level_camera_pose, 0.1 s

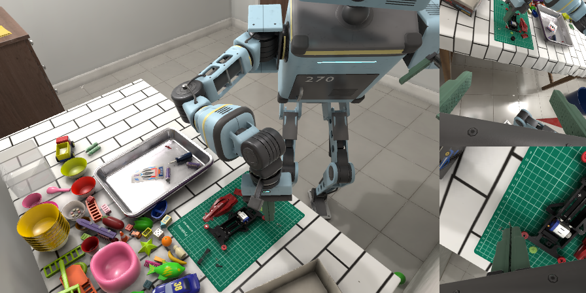R 86 637 419, 10 99 -12, -99 12 11, 0. L 461 429 598, -77 61 -18, -42 -27 86, 110. Camera 691, -4 69 73, 100 6 0
R522659355510599488401512511000 L615607400423561482458473586110

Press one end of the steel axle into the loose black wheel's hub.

R524657360516593468401516499000
